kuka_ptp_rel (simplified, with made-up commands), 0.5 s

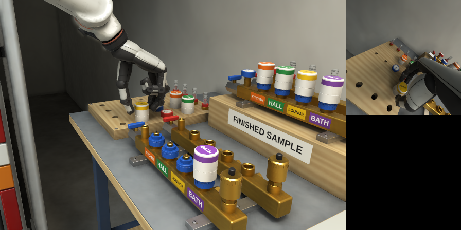R joints 1 1 116 -15 31 2, 626 -5 933, 0 0 -100, 99 -11 0, 47, tips 21 32 176, 33 100 178, 9 101 178, -14 57 94, -30 56 84. Torso joints 403. Base. Camera 153 -672 1202, 62 70 -34, 75 -66 2

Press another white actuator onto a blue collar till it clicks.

GRIP(32.1)
SET_thumb({thumb_x 0.2, thumb_y 4.7, thumb_z 0.0})
SET_index({index_x 0.0, index_y -6.7, index_z 0.0})
SET_middle({middle_x 0.0, middle_y -6.8, middle_z 0.2})
